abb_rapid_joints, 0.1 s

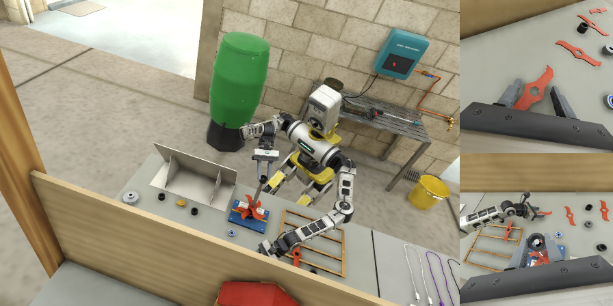R joints 90 5 -46 75 -112 86 8, 547 77 298, 43 59 -68, 81 -59 0, 32. L joints 87 36 -101 50 -80 32 -4, 728 289 28, 70 -21 -68, -28 -96 0, 60. Torso joints 253. Base. Camera 1323 533 1169, -56 -50 -66, -76 63 18
T_ROB_R: MoveAbsJ [89.7,5.0,-45.6,75.4,-112.2,85.7,7.7], vmax, fine, tool0;
T_ROB_R: g_MoveTo 32.0;
T_ROB_L: MoveAbsJ [87.5,35.9,-100.8,50.4,-80.3,32.3,-4.2], vmax, fine, tool0;
T_ROB_L: g_MoveTo 60.1;
Set_torso [253.5];
Set_base [0.0,0.0,0.0];

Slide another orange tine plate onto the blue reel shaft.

T_ROB_R: MoveAbsJ [84.4,6.7,-47.0,80.2,-114.3,83.5,8.6], vmax, fine, tool0;
T_ROB_R: g_MoveTo 0.3;
T_ROB_L: MoveAbsJ [85.9,35.4,-100.5,49.4,-80.1,31.1,-5.0], vmax, fine, tool0;
Set_base [-0.1,0.0,0.0];
